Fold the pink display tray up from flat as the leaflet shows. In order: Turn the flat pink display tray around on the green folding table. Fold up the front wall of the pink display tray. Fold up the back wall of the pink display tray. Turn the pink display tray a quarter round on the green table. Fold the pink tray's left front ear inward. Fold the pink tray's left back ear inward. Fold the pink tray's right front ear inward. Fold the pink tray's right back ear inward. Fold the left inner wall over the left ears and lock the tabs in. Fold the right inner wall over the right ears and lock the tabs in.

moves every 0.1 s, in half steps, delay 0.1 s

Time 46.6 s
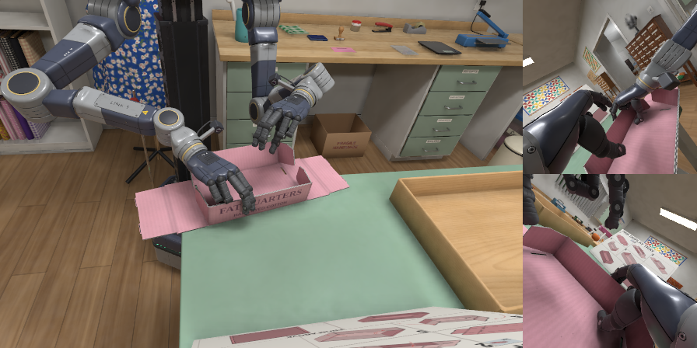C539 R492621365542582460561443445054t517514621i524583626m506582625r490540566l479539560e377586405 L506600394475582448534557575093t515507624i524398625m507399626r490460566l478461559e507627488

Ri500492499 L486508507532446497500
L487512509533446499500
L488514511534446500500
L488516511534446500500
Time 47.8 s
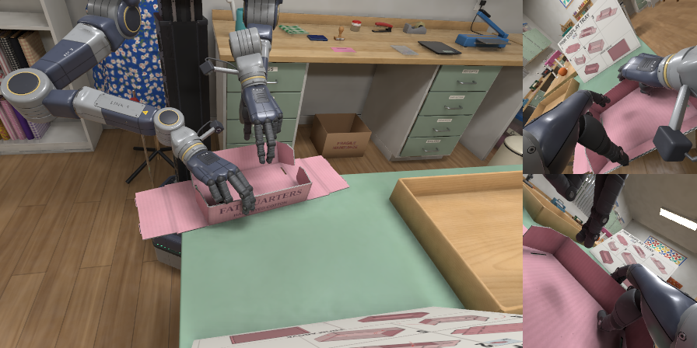C539 R492621365541582460561443445054t517514621i524582625m506582625r490540566l479539560e377586405 L501606400505599490461511591096t515512623i524394624m507394625r490460566l478461559e499621473

Rr501500500 Lt498517492m498481494
Lt498516492m500481492
Lm500482490
Rt499487500 Lm500485491
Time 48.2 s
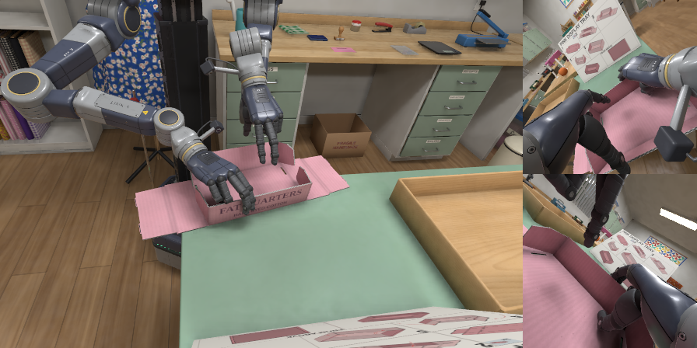C539 R493621365541582460561443445054t516514621i524582625m506582625r490540566l479539560e377586405 L501606400505599490461511591096t514526617i524394624m504374619r490460566l478461559e499621473

Lm500489493
Lm500493496
Rr499500500 Lm500495497
Ri501494501 Lm500495497
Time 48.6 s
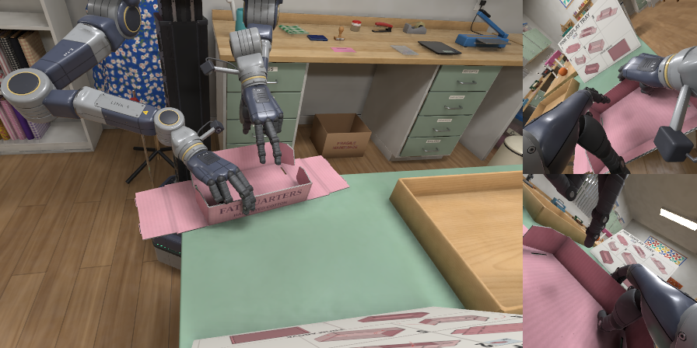C539 R493622365541582460561443445054t516514620i523583625m506582625r490540566l479539560e377586405 L501606400505599490461511591096t513530615i524394624m504356609r490460566l478461559e499621473

Rr499499500 Lm500495497
Lm500496497
Ri500491500 L500504500m500496496
L497520507m500496496
L496538512
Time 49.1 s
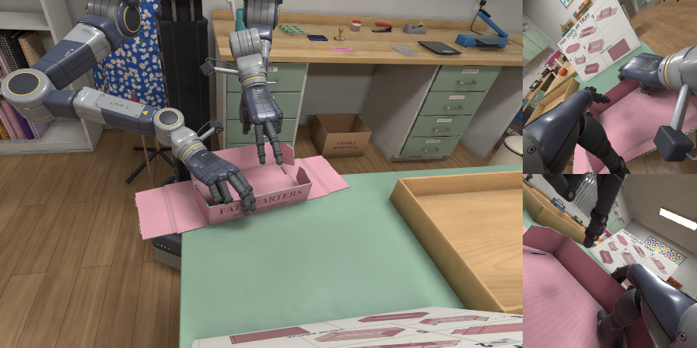C539 R492622365542582460560443445055t517514620i524584626m506582625r490540566l479539560e377586405 L501606400505599489461511591096t513530615i524394624m504349604r490460566l478461559e499621473

Rr501499499 L500546507496498498500
Ri499490499 L502542496493498497500
L509524482497500499500
L514506468504500502500
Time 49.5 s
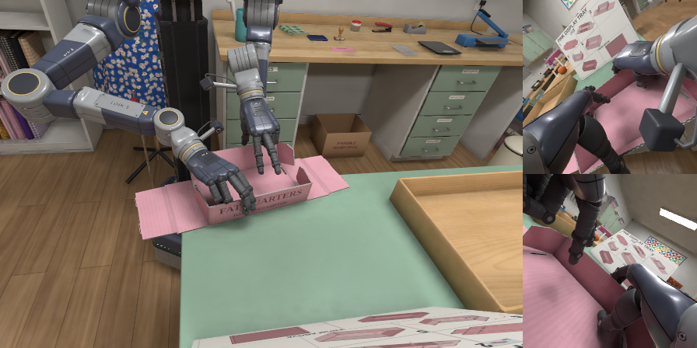C539 R493621365541582460561443445054t516514620i523582625m506582625r490540566l479539560e377586405 L501615400506599487460514591096t513530615i524394624m504347602r490460566l478461559e499625482

L515496463508500504500
L515494465511500505500t500501499
L513498474513500505500
L509504482517500507500t501501499
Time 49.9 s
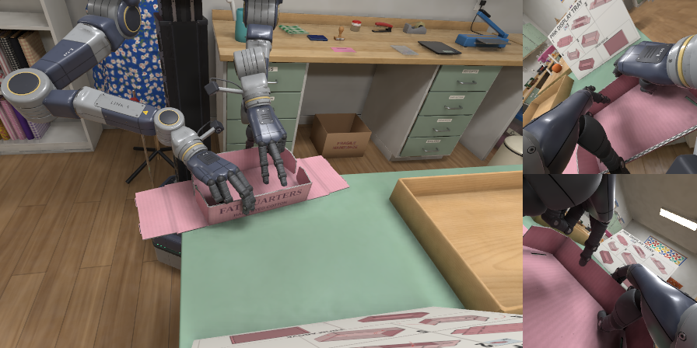C539 R493621365541582460561443445054t516513620i523582625m506582625r490540566l479539560e377586405 L504615394503600494460507591096t513532613i524394624m504347602r490460566l478461559e500622475

L506510491517500507500t501499501
R501522504 L502514499517500507500t501496503
R501494494i500493500 L499510506512500506500t501495504
R497458485504496499500 L497506509505500504500t501494504
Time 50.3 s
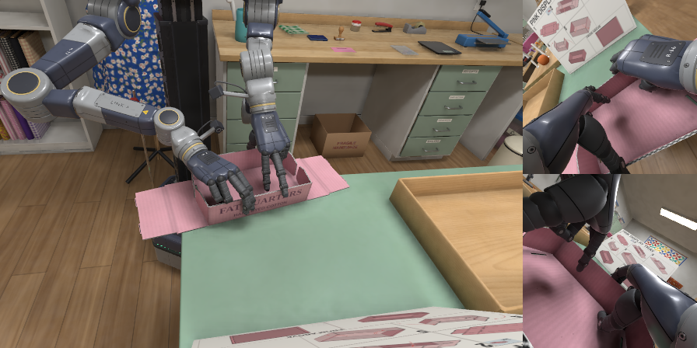C539 R493621365541583462561444444056t516510621i523579625m506582625r490539566l479539560e377584404 L504617393496600508460491591096t514531614i524394624m504346601r490460566l478461559e500617468

R487420485498482494500t499491500e468416486 Lt501495503
R471402496493466490500t499504502i500505500r500501500e442404501 Lt501498501m500502504
R433422512490464485500t500509503i500507500e411446537 L496502505m500506508
R402452527489466481500t500510503 Lt500499500
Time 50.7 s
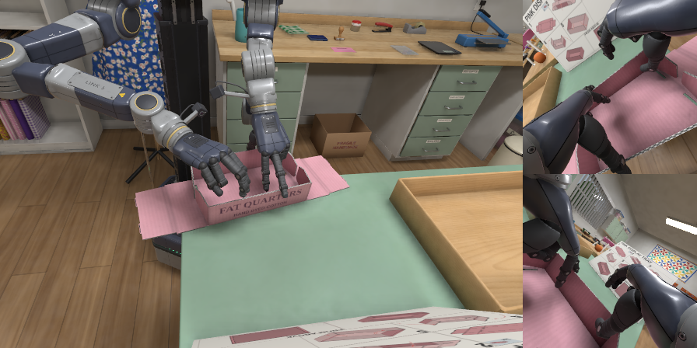C539 R488605363551579467566439457062t515504622i523578625m506582625r491540566l479539560e370570403 L504617393496600508460491591096t514528616i524394624m504344599r490460566l478461559e500618468

R387486537491470484500t500505502 L498504504502500499500m501510511
R386508543495476489500
R388520546498478490500
R388524546498480490500
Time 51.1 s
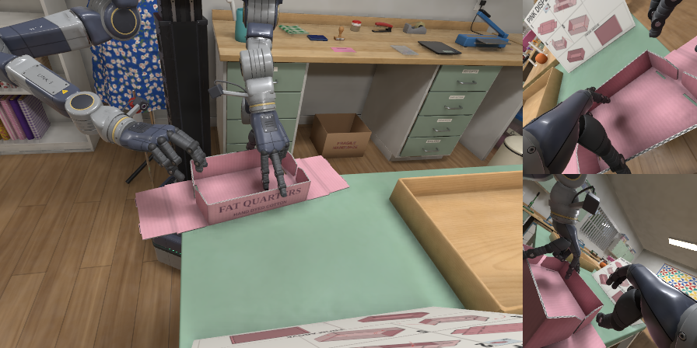C539 R461603373566570475566429475057t515510624i523582625m506582625r491540566l479539560e343572427 L504616393497600508460492591096t514529615i524394624m504349605r490460566l478461559e500617468

R390530542496484491500
R394540537497488492500
R400558531499498491500
R404572523498506490500
